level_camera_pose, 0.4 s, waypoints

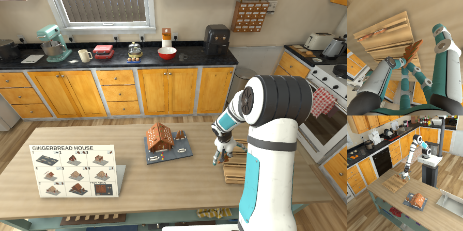R 294 766 525, 33 94 11, -26 -2 96, 4, tips 0 -10 147, 89 -29 145, 6 8 147, -6 8 147, -90 -29 145. Base. Camera 1795, 0 68 73, 100 0 0
R574691381533594511474498596004t500500500i500500500m500500500r500500500l500500500 B500500500

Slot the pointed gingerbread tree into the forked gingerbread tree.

R557686397522596519434501575000t500515491m491490492r510486490
